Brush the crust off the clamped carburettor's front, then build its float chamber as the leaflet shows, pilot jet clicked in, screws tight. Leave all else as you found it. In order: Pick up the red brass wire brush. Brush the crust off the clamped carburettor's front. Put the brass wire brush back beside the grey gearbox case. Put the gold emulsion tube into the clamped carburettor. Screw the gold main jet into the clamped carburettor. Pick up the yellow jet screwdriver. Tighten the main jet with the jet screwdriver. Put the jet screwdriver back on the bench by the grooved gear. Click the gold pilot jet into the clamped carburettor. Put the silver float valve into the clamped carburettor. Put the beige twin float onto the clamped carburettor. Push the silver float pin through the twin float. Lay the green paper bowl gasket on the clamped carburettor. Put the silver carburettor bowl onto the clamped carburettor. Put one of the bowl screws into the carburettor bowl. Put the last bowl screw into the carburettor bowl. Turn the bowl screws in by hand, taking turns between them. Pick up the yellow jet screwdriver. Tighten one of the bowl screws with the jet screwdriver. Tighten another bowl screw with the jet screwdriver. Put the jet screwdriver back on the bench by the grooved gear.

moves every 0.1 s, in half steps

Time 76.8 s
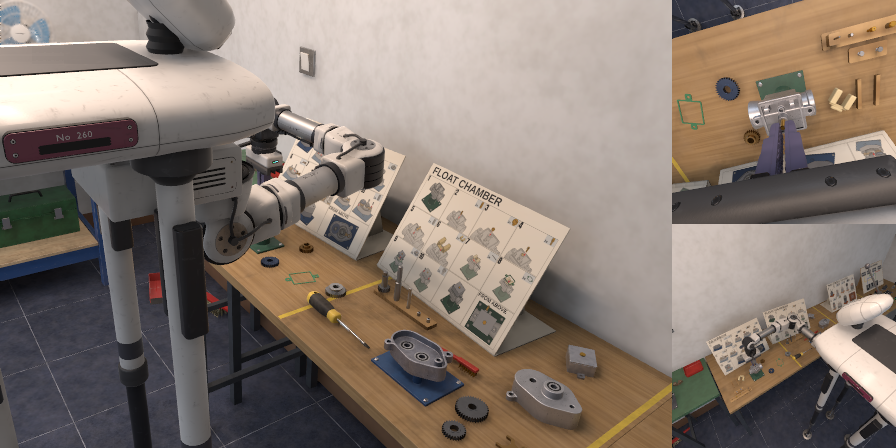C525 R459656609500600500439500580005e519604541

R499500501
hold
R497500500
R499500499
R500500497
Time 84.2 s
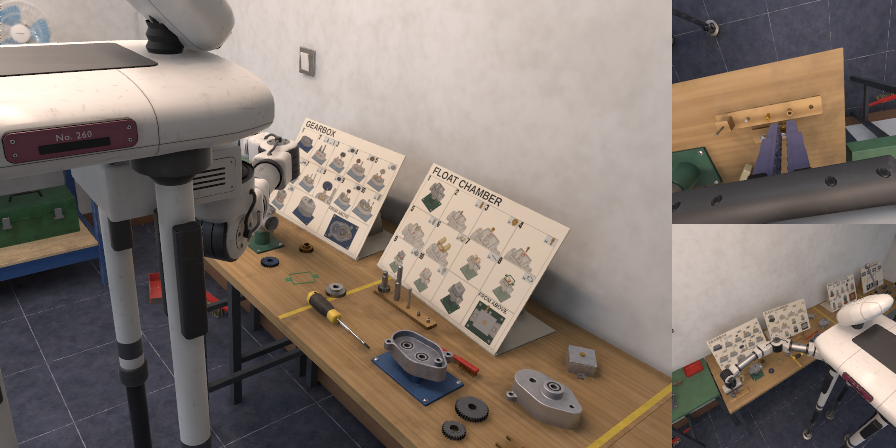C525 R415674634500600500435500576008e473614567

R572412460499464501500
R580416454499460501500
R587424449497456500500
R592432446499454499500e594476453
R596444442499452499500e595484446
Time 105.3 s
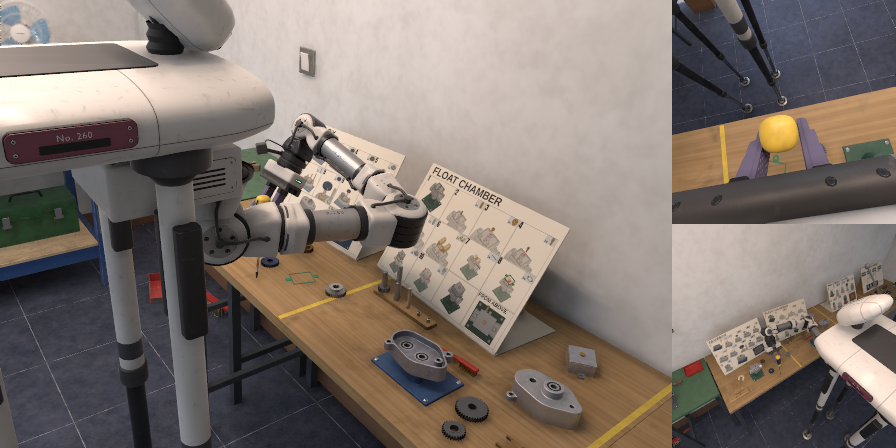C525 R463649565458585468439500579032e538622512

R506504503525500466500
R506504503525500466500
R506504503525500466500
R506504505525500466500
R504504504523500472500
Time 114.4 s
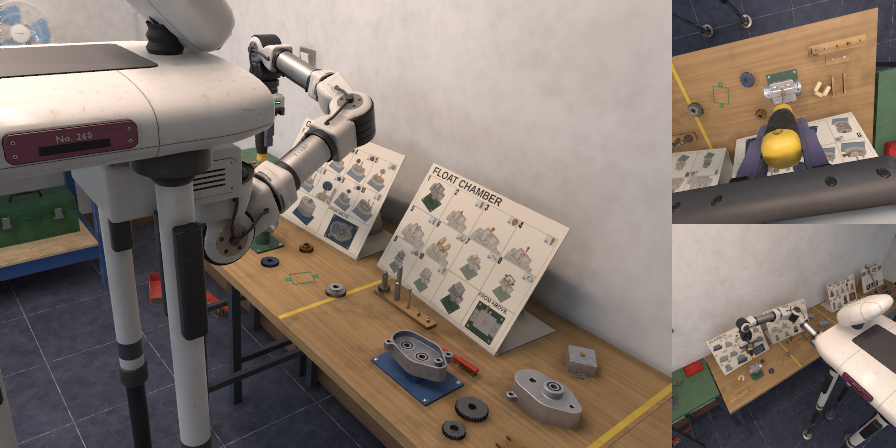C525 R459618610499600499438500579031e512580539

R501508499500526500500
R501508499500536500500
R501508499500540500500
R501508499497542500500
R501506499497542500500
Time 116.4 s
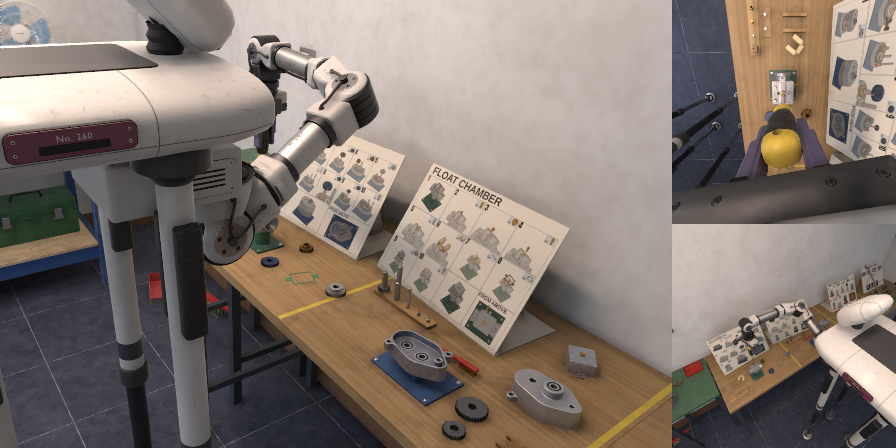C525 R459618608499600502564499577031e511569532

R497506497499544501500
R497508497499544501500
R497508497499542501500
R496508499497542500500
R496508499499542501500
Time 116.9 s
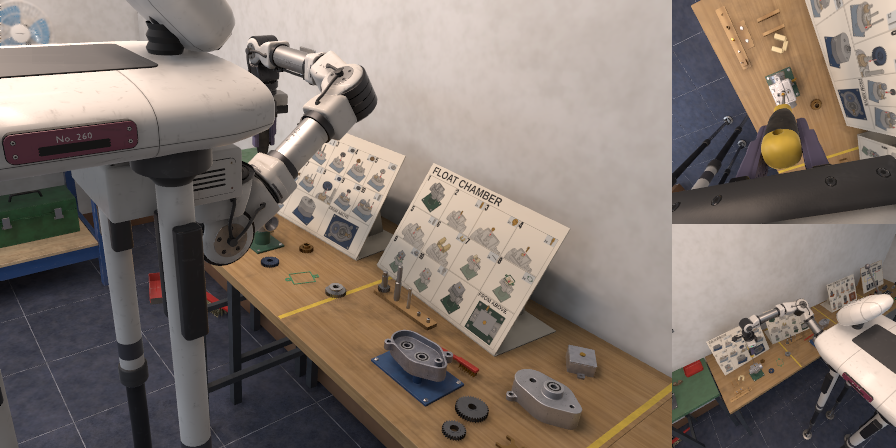C525 R459618607499600503587499549031e509565531

R496508499499542501500
R497506497499542501500
R496508499499542501500
R497508500499542501500
R497508500499542501500
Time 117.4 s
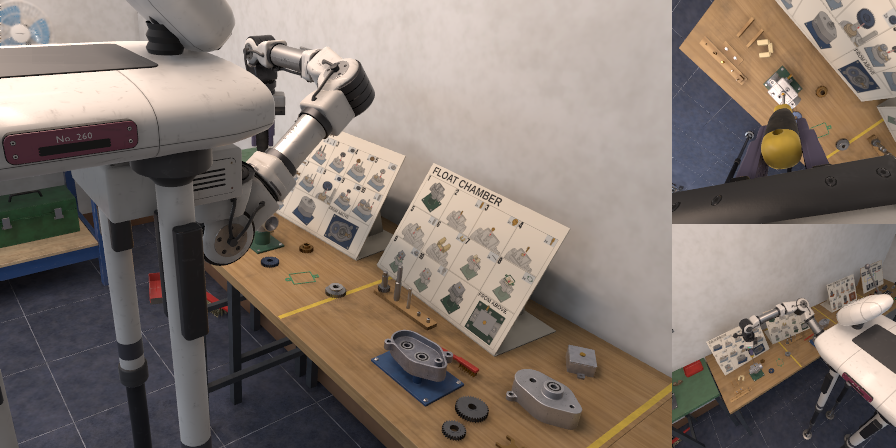C525 R458618607501600503599499511031e508563530

R497506500499544501500
R497506500499544501500
R497508500499544501500
R497508500499542501500
R497506500499534501500
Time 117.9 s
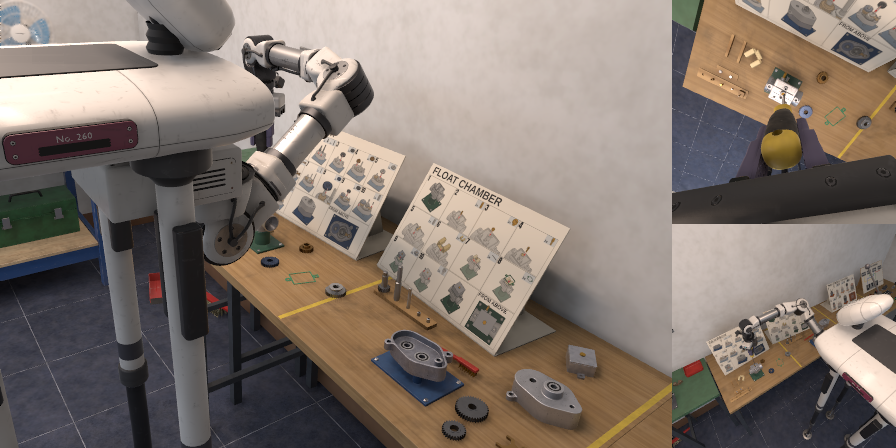C525 R458618607501600503597499477031e507563530

R501500501500496500500
R501500501
hold
hold
hold
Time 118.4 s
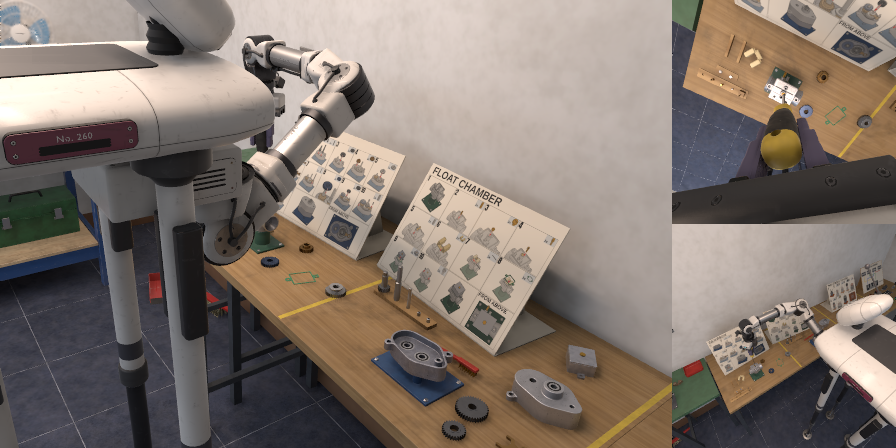C525 R458618607501600502598499479032e508564531

R501474499e504506501
R508450488500498500500e516520503
R527446452494490497500e541542497
R553464415488478492500e560550476
R568486392484472491500e564534450
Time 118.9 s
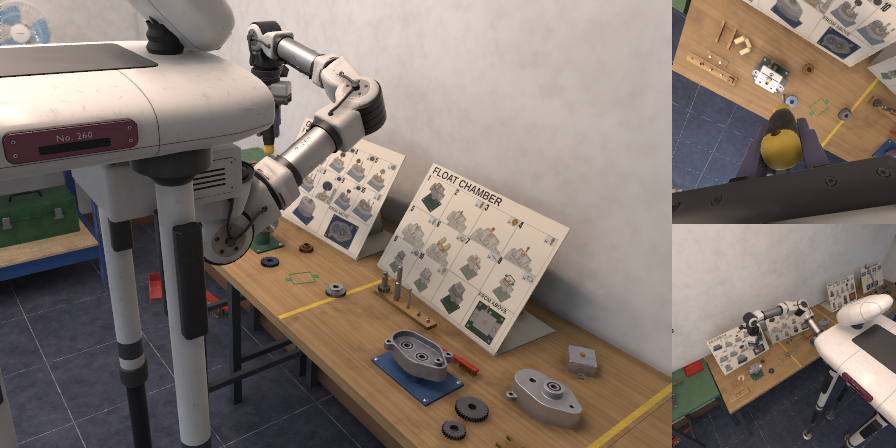C525 R465609596504600498599496489032e515571529

R572502385483470490500e560518433
R569512382481470491500e556510424
R568520383480470492500e550504413
R569528385480470492500
R568532386481470494500
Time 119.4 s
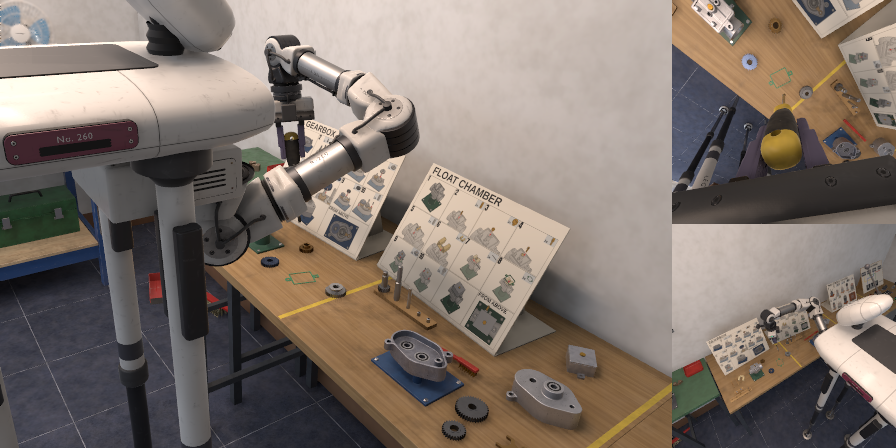C525 R482614567514598486598489515032e529574509

R567538388480472495500e541522407
R565544389479474497500e530506395
R564550391479474497500e520500391
R563554392479474497500e512496389
R563558395480474498500e512516395
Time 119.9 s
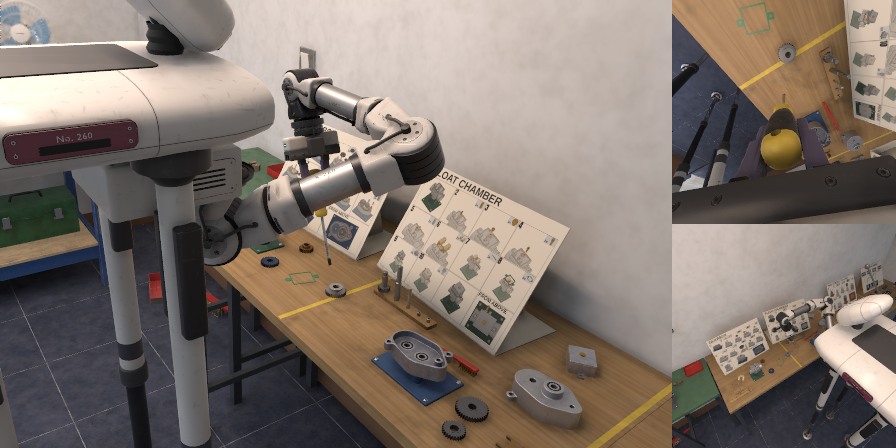C525 R498626540521594474592490539032e536577483

R563562398480474498500e505514394
R560566401480476498500e491500394
R556570402479478500500e488506400
R552574410482480499500e486508411
R547576421483480501500e484506426
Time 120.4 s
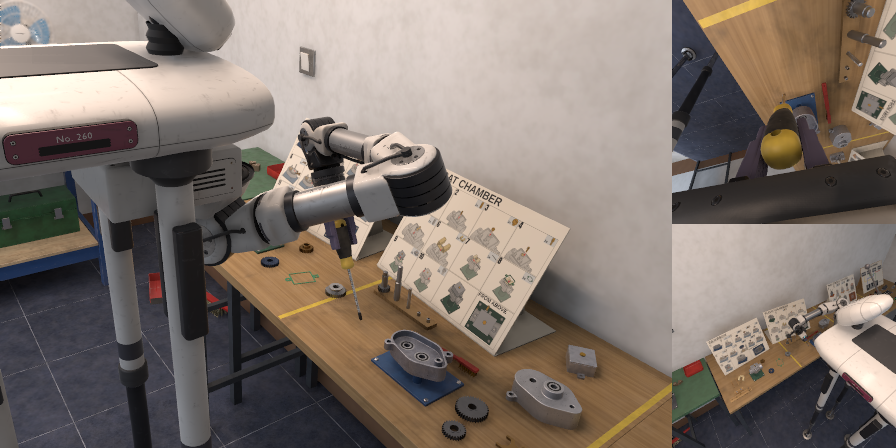C525 R513643516528589464582497557032e535580458

R530570449e491506457
R513556477
R504532496500498500500
R500512500
R497500500500500500500
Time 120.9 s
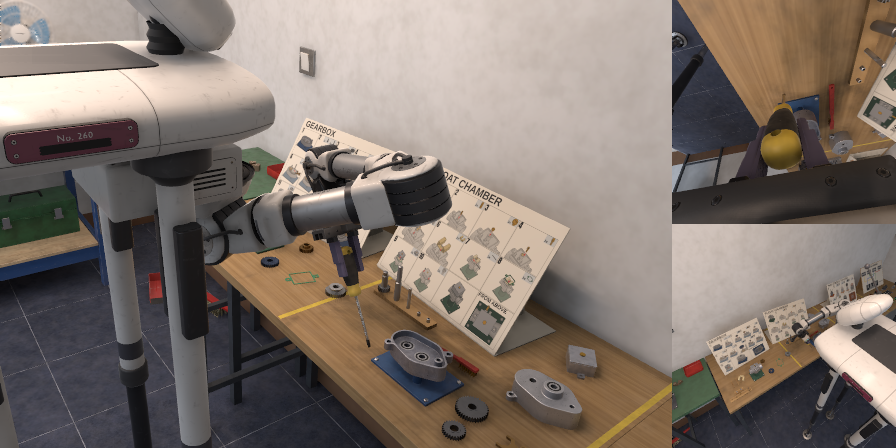C525 R516653511529588462579500561032e534582452

hold
R500500500
R501502501500500500506
R503504500
R501506501
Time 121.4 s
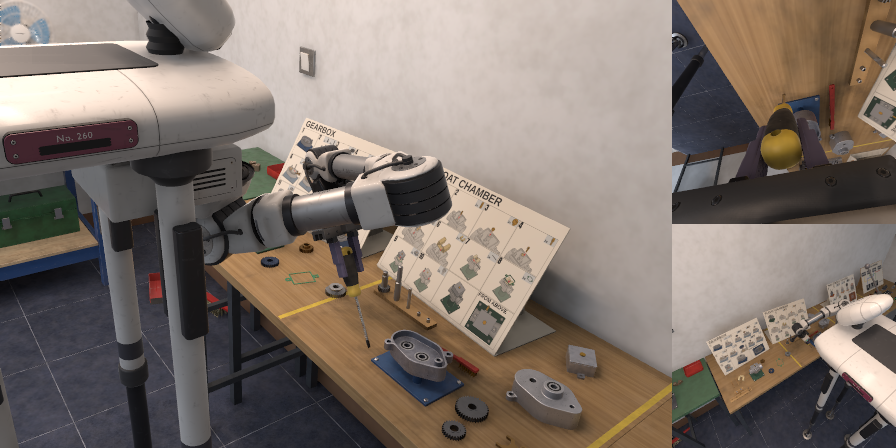C525 R516654511529588462579500561032e534582452

R500506503
R499506504499500499500
R495508506
R489514515496500499500
R479526527494500497500
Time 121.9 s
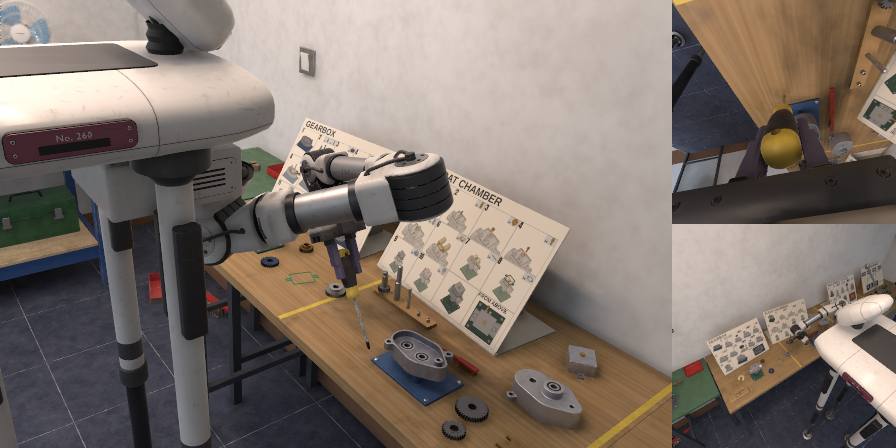C525 R515656513531587460579499561032e536583457

R473538535493500496500
R471546538493500496500
R473550535494502497500
R473554532496500496500
R476556529496500496500
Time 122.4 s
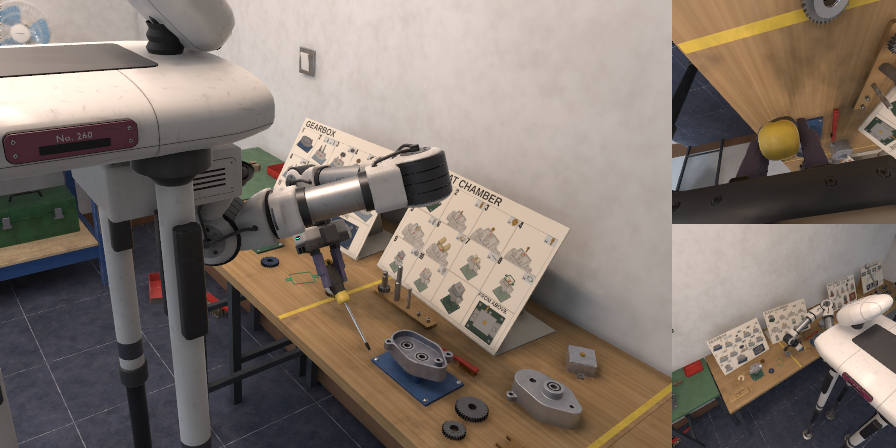C525 R508668522535582455579500561031e540587480

R479558527494500495500e498518585
R484560523496500496500e492510577
R487562518496500496500e492520571
R489562515496500496500
R491558510496500496500
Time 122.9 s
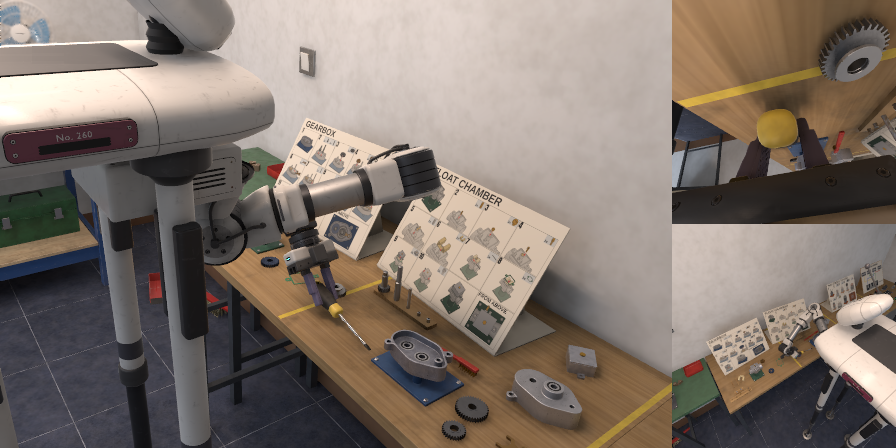C525 R504683527539577450580500560031e539594500

R495542506497500497500
R497520503
hold
hold
R500500500501500501512
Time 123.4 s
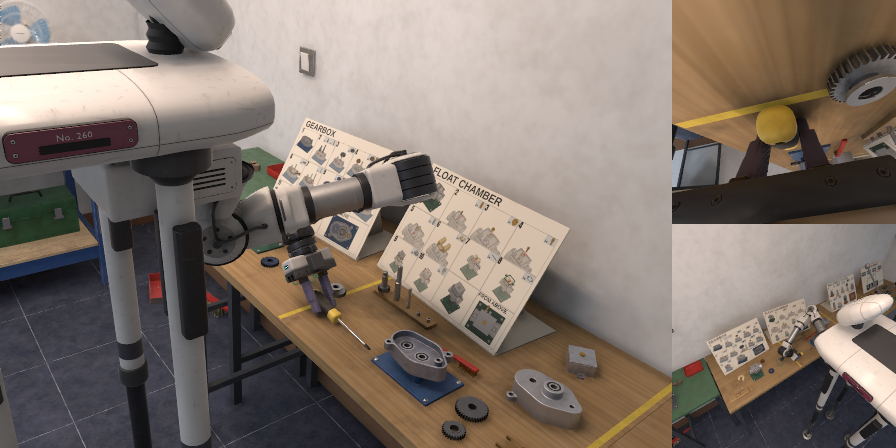C525 R504687528539576449580500560031e539598505

hold
hold
hold
hold
hold
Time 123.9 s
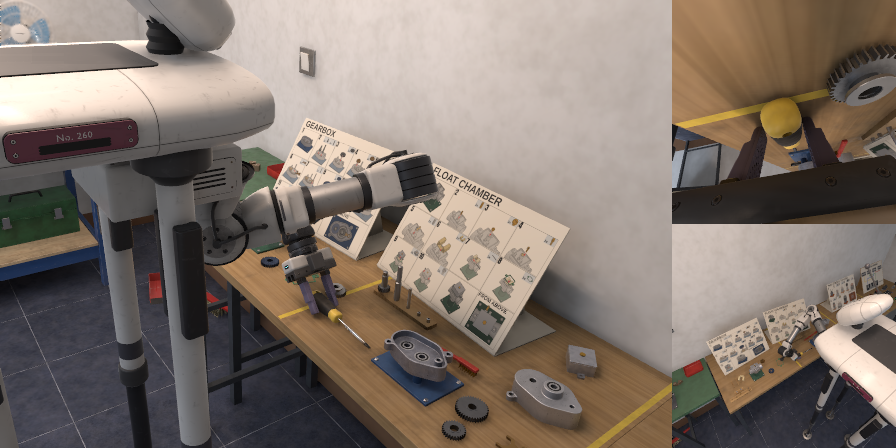C525 R504687528539577449580500561043e539598504

hold
R489480515
R476456532499498501500
R457436556499492507500e468442547
R443430572499484516500e463442553
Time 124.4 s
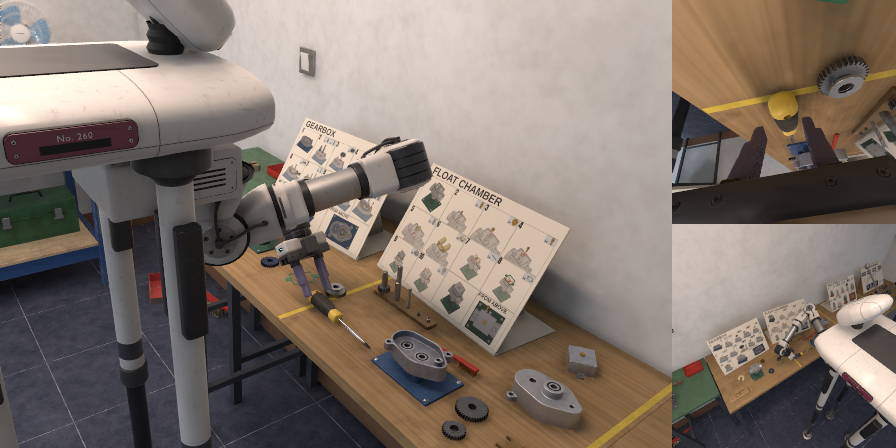C525 R499680533539577449578501562043e536593509

R431432586500474524500e466462553
R425440589500468530500
R422450594499464531500
R420460597500462533497
R417468600502460531500
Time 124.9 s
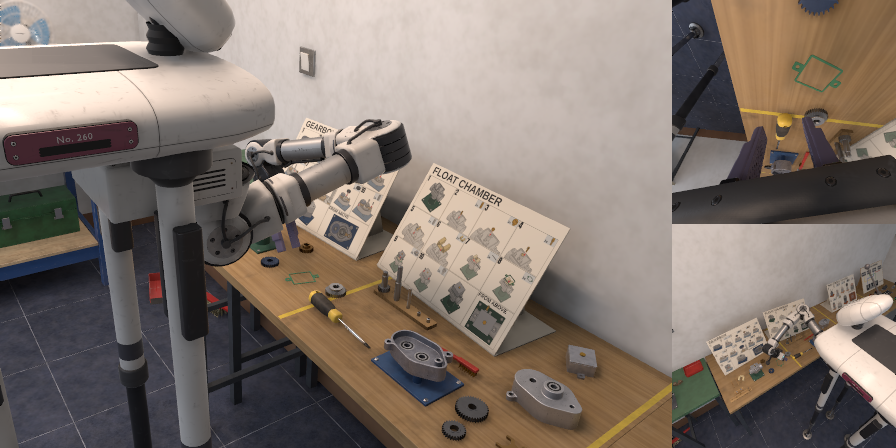C525 R478664559530587461553519583043e528589524

R416476602504458531500
R414482603504456531500
R413488605506456529500
R413494605506456527497e438498565
R413500605507454525500e432494563
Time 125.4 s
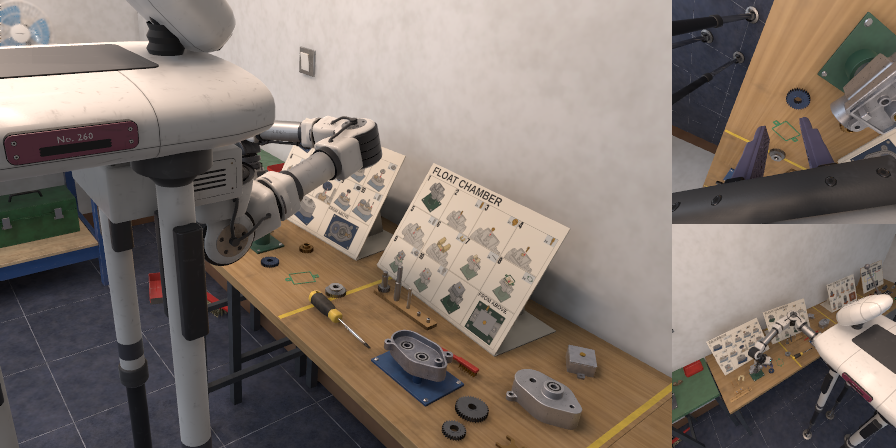C525 R457660585520594473512525596037e516594541

R415506606510454525497
R415514606511454524500
R415520606512454522497
R413526605514452521500
R414536603515454519497
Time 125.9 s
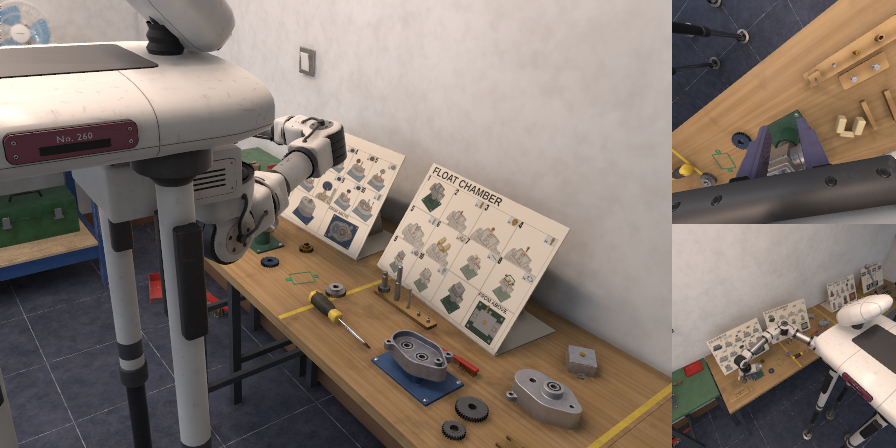C525 R437663608510599486473516595031e498600556

R420544600515454516500
R424554596515454516497
R432562587515458513500
R453564560512472508497
R477556531
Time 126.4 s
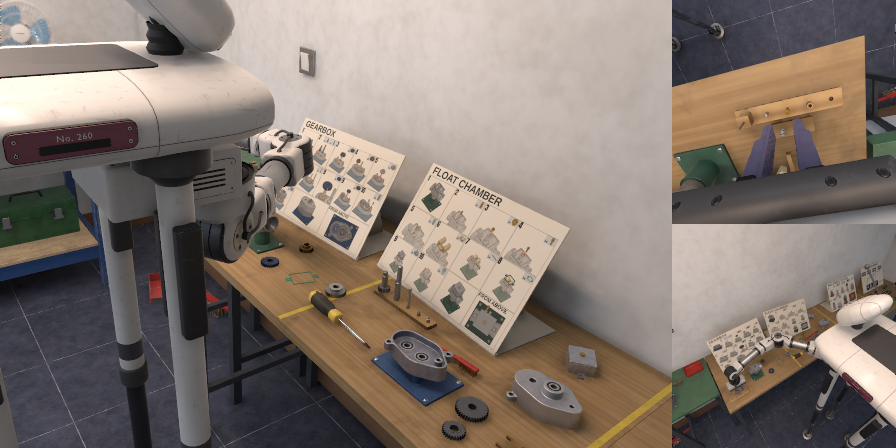C525 R418677631500600499440501580022e481611565

R495534512503498500497
hold
R501502501
hold
hold
R500512500
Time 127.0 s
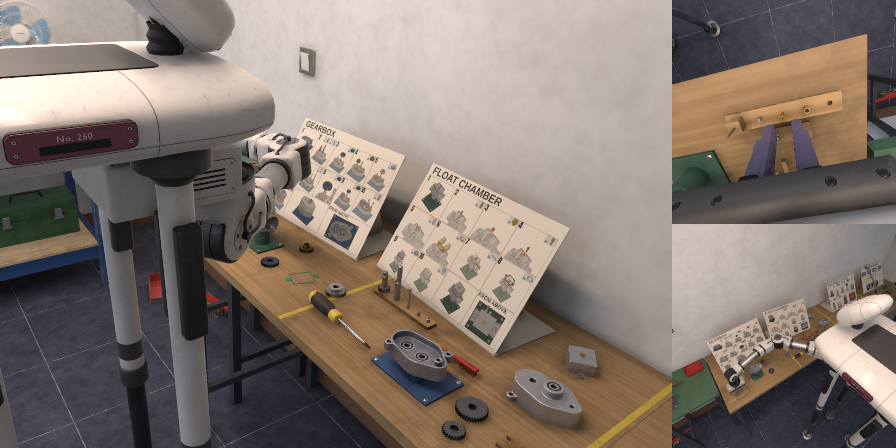C525 R418680631501600500440500580019e479613565

R499520499501500501497
R497526497
R499522499
R500514500
hold
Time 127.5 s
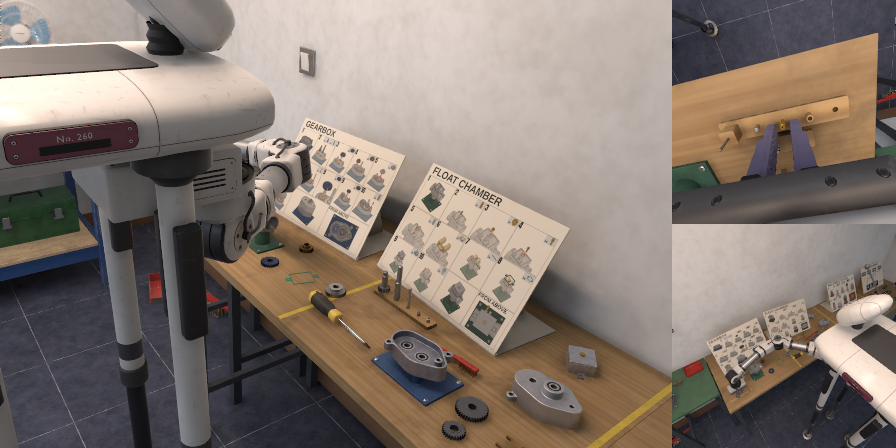C525 R418685631500600501440500580016e480615565

R500500500500500500497
hold
hold
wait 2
R500500500500500500486
hold
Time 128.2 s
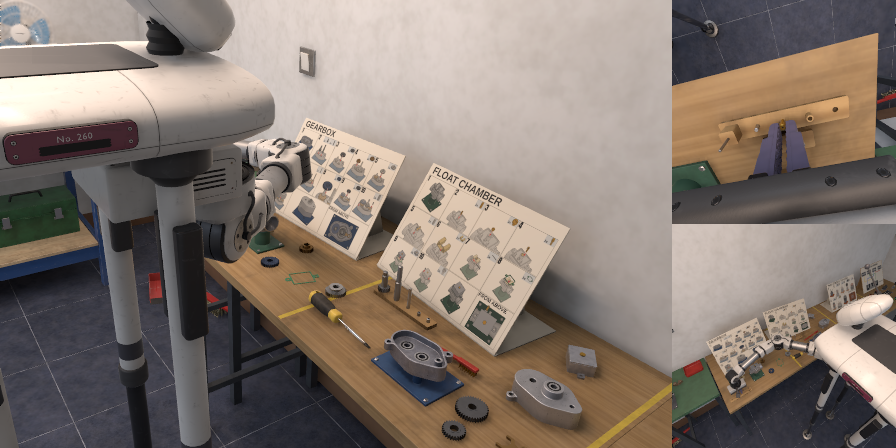C525 R418685631500600500440500580007e479615565

hold
hold
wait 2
R504470498
R511440497
R535410486
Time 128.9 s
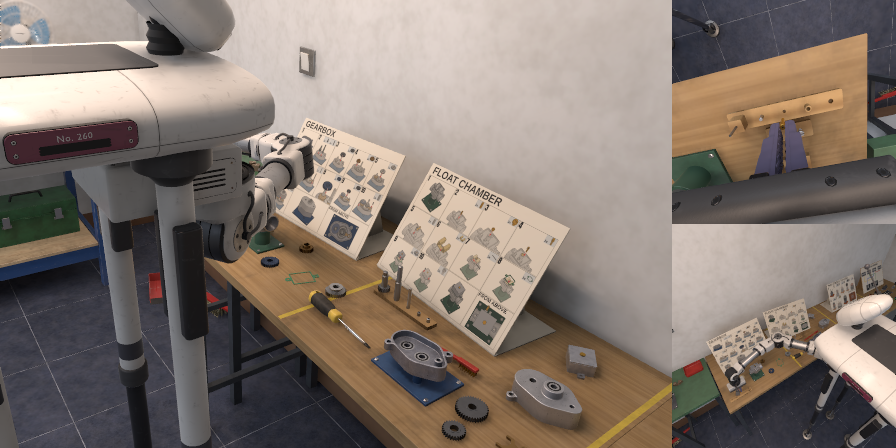C525 R419678631500600501440499580005e481612565

R560402473
R583400465
R593408460497500500500
R601418454
R608430452
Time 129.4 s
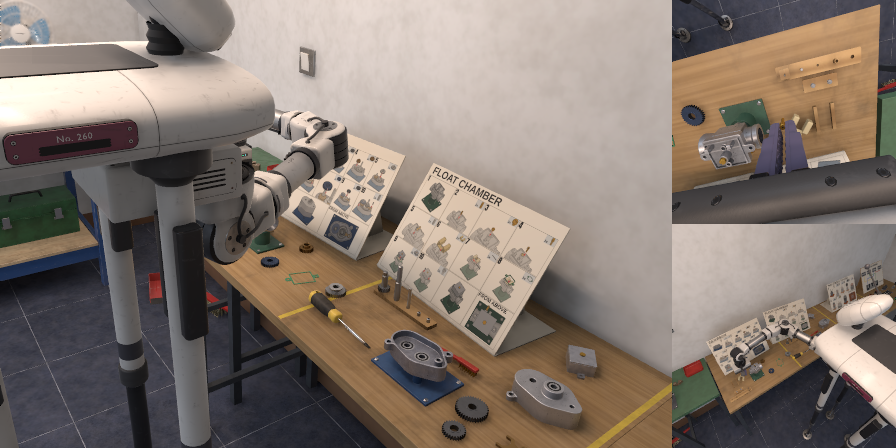C525 R441655621500600501440499580005e500600555

R614450449
R611472452
R585500463
R551522476
R521524489
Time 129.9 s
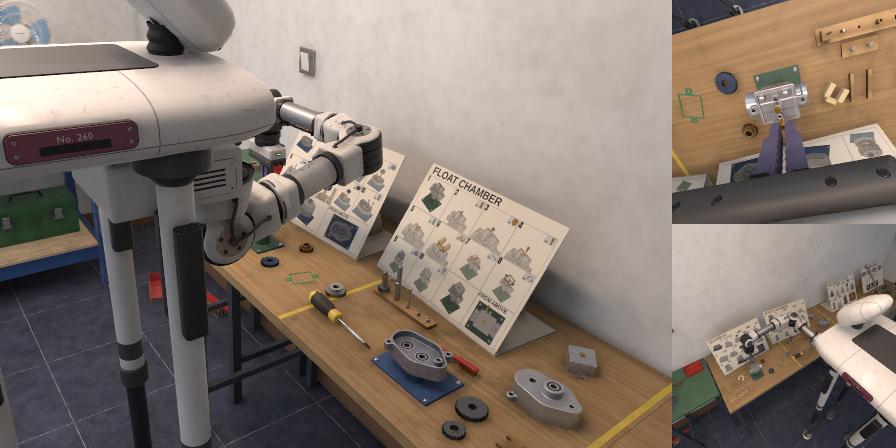C525 R461651612500600500440500580005e517597541

hold
hold
hold
R501502501
R501508501
R501512499
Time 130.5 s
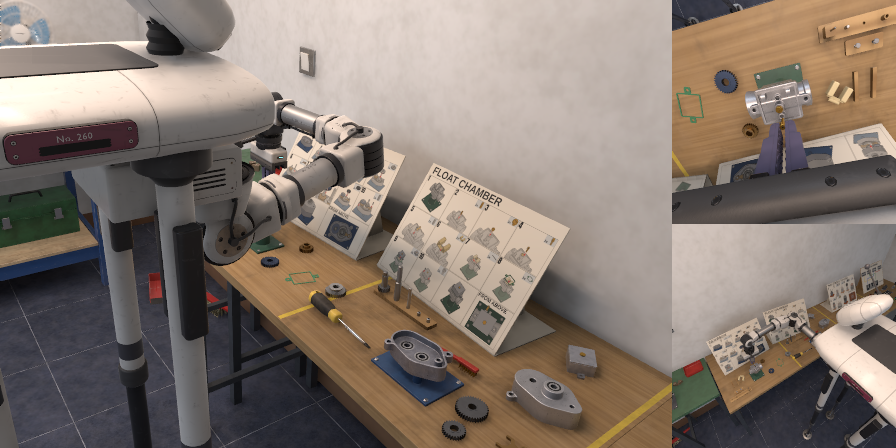C525 R462653612500600500440500580005e518598541

R501512499
R501512499
R500512500
R500514500
R500512500
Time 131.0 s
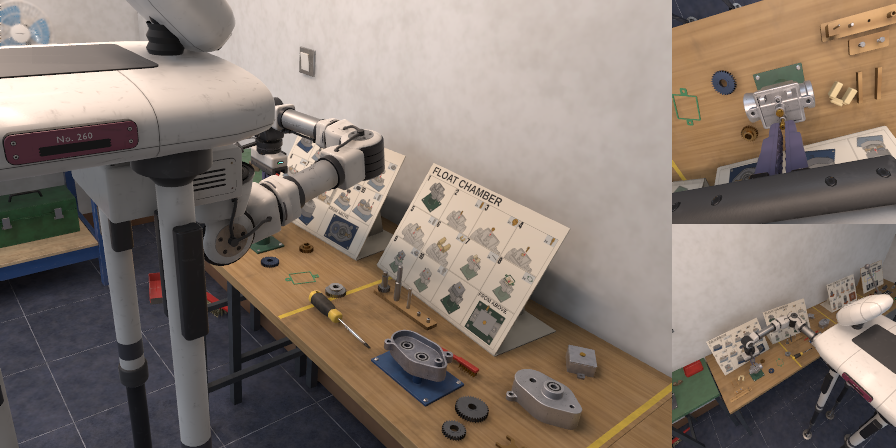C525 R462657611500600500440500580005e518599540

R500512500
R500512500
R500510500
hold
R500500500
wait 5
R500504500
R500506500
R500510500
R500514500
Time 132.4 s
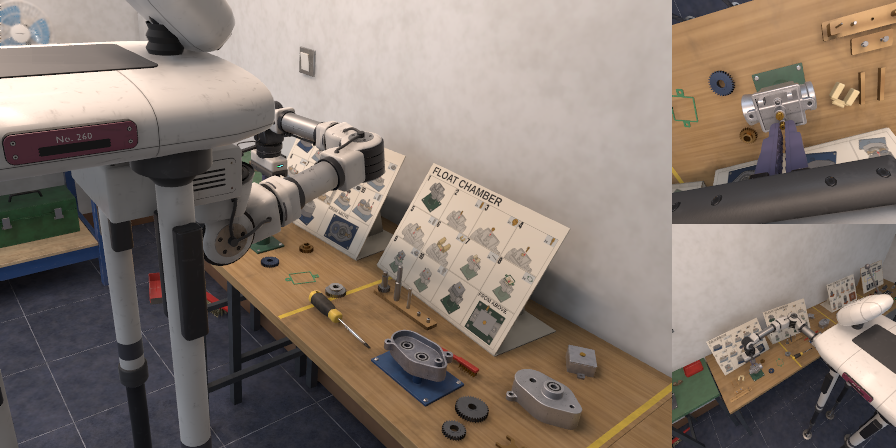C525 R462659611500600500440500580005e519600540

R500516500
R500520500
hold
hold
R499512501
R499508501
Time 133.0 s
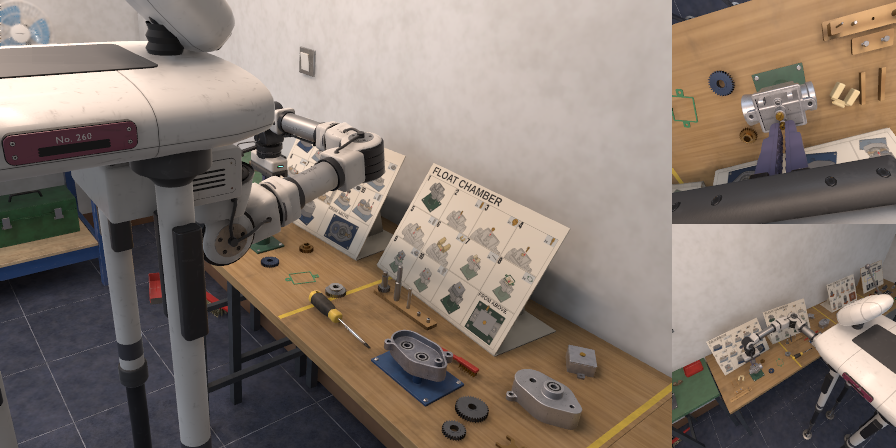C525 R462659611500600500440500580005e519601541

R499502501
R499496501
hold
hold
R500500500
hold
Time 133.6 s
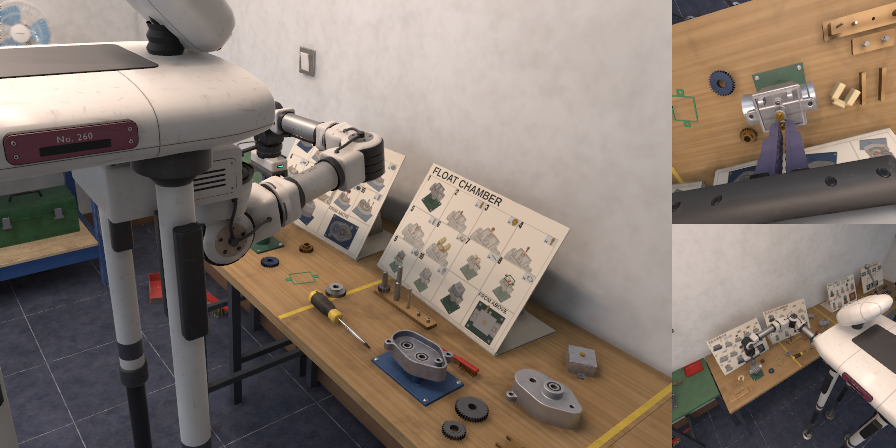C525 R462659611500600500440500580005e518600541

hold
hold
R500500500500500500510
R500500500500500500508
hold
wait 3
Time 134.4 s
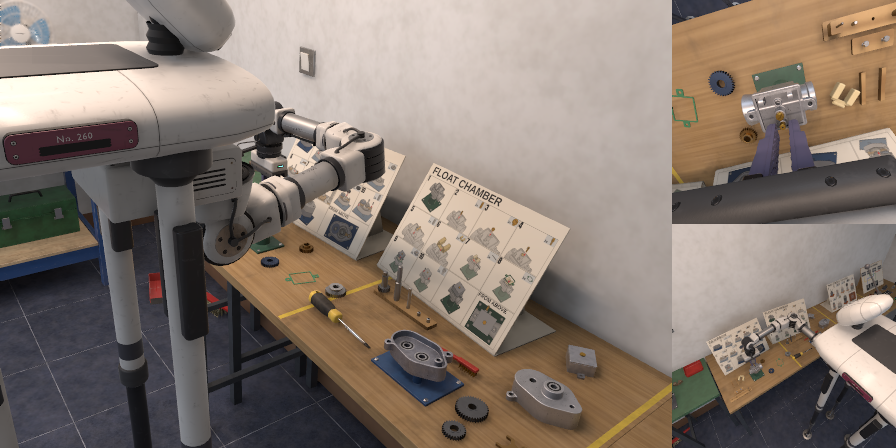C525 R462659611500600500440500580013e519600540

hold
hold
R496472502500500500506
R486444504
R460424512
R429430519
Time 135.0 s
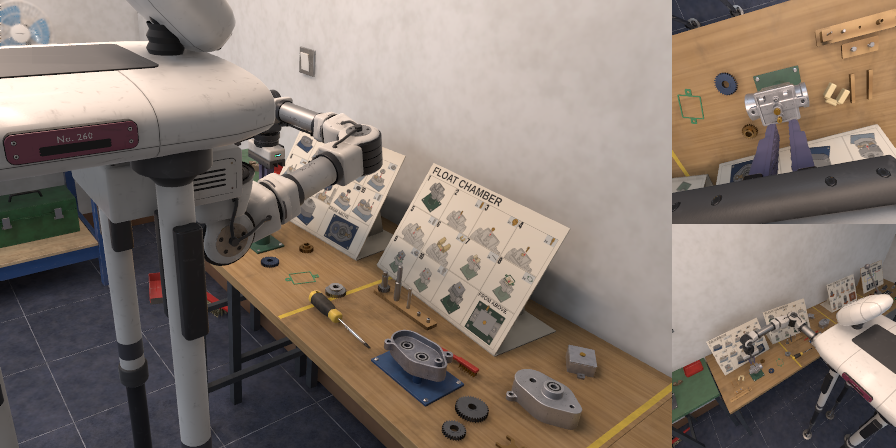C525 R460652612500600500440500580013e516596542

R402462527
R392504529
R395546529
R406572526
R419592521
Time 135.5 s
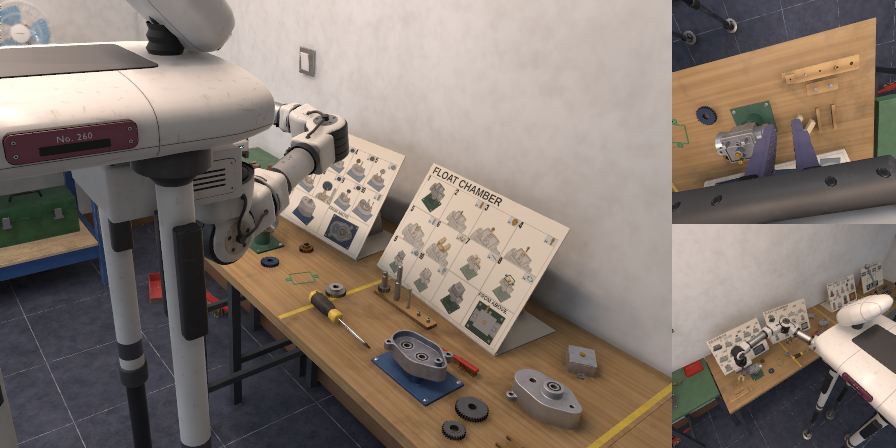C525 R434653619500600499440500580019e498597556

R430602518
R441608514
R453606514
R471586509
R486562504
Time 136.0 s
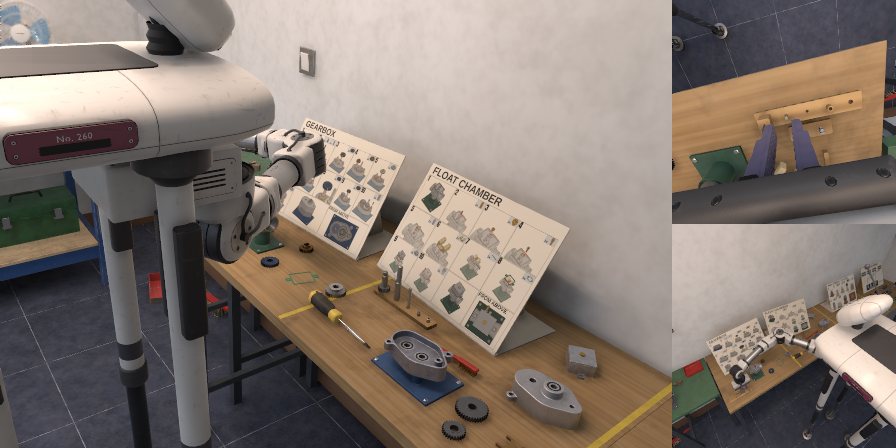C525 R420678623500600499440501580019e487610563

R497532500
hold
hold
hold
hold
R500516500500500500492
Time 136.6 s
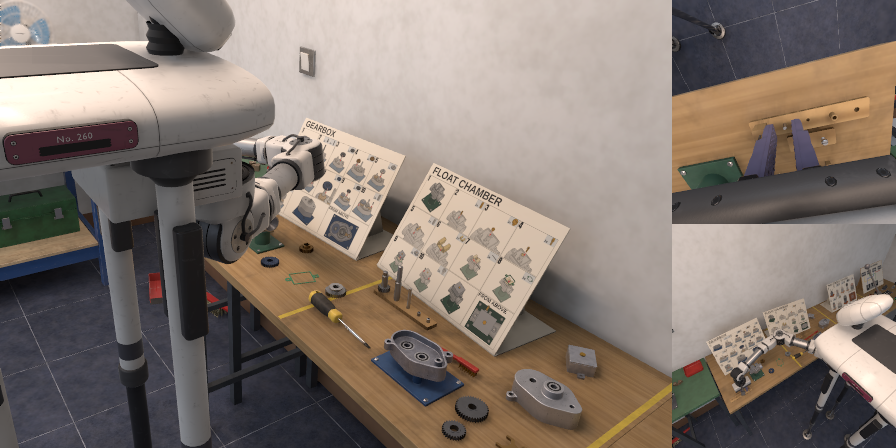C525 R420682623500600500440500580019e487612563

R500530500
R500526500
R500510500
hold
hold
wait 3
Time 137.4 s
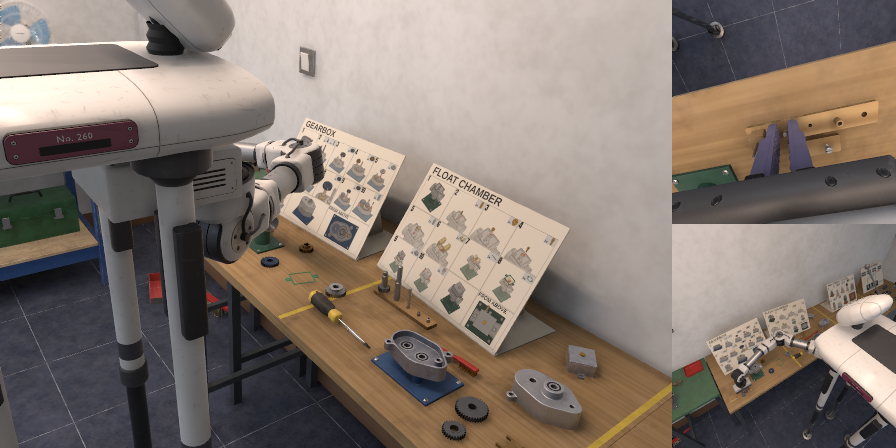C525 R420686623500600500440500580011e487614563

R500500500500500500497
hold
hold
R500500500500500500497
hold
hold
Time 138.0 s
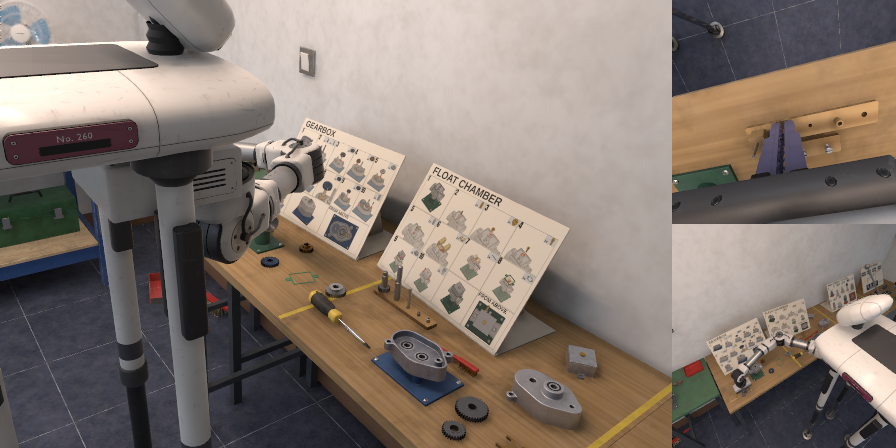C525 R420686623500600500440500580004e487614563

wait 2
R501474499500500500507
R506448497
R524418489
R546406479
R564402471
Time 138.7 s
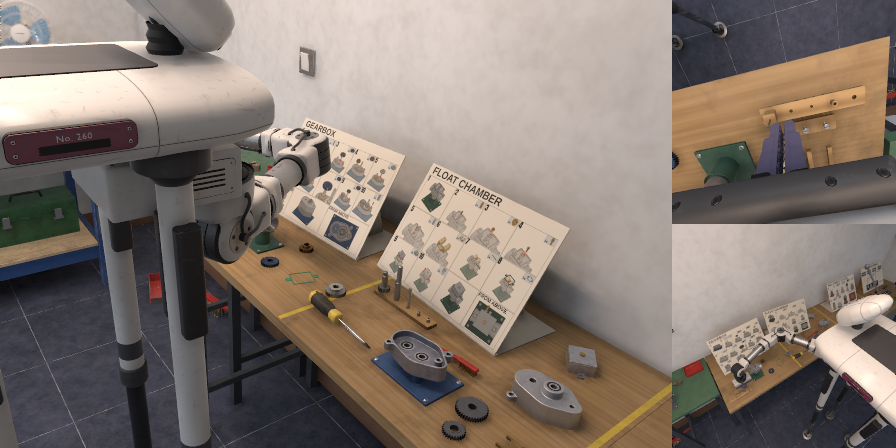C525 R424672621500600500440500580004e492606560

R573408464
R580418459
R587428458
R595446454
R594466456
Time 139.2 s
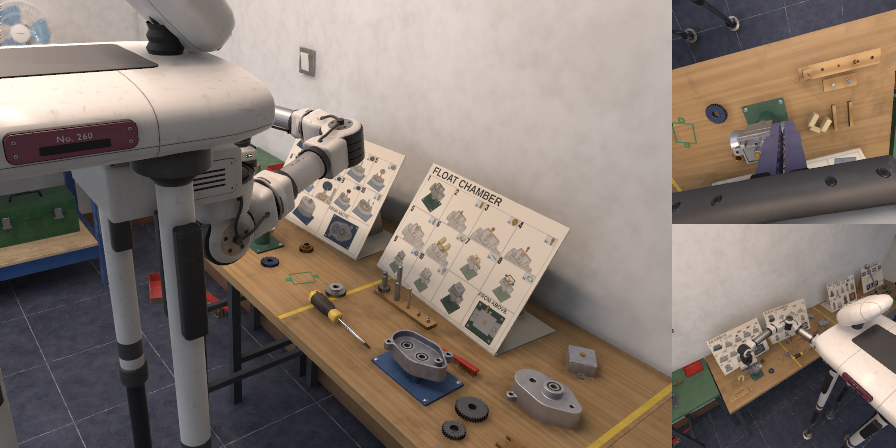C525 R442653612500600501440499580004e510596547

R569498465
R539520481
R514524494
hold
hold
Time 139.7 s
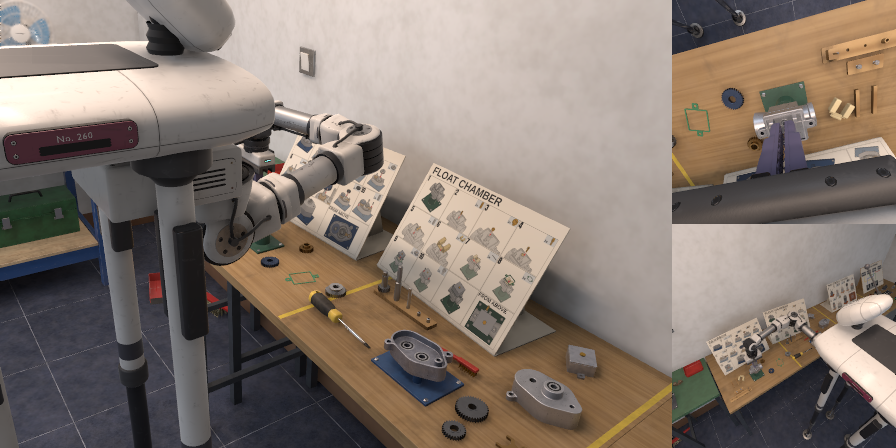C525 R455654606500600500440500580004e517596541

hold
R500502500
R500506500
R501510499
R501512499
